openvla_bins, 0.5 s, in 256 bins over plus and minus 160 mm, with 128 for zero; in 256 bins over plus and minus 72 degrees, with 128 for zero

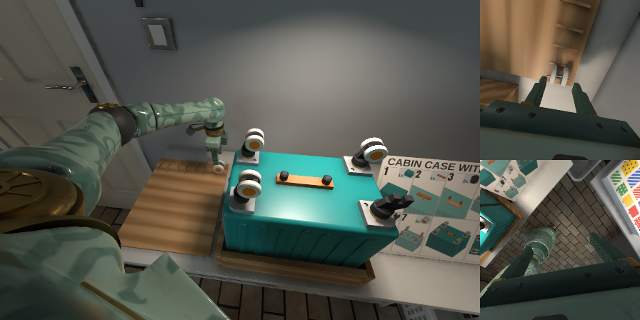R 515 127 47, 0 71 71, 79 44 -43, 110. L -90 -13 771, 0 71 71, 12 -70 70, 50. Base. Head 38 45. Camera 623, 0 -71 -71

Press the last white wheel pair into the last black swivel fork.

128 128 128 128 128 128 255 129 155 155 128 128 128 116 128 128 128 128 128
